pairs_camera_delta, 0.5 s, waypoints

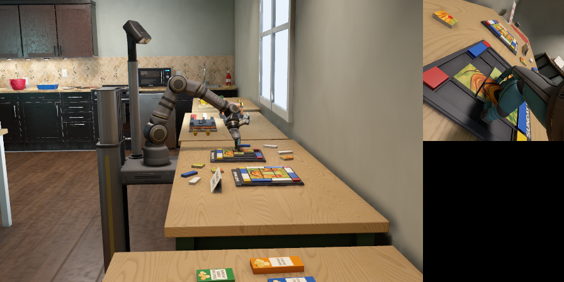R 136 48 2148, 12 98 18, -2 19 -98, 30, tips 12 11 91, 13 70 92, 5 38 53. Base. Camera 476, -1 -98 -19

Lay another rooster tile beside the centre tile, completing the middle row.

position x=+28 y=-24 z=-19 rotation rx=-0.1 ry=-2.8 rz=-2.8 grip=+4 thumb thumb_x=+1 thumb_y=-3 thumb_z=+1 index index_x=+0 index_y=+1 index_z=+1 middle middle_x=+0 middle_y=+0 middle_z=+5 | base forward=+0 left=+0 turn_left=+0.0
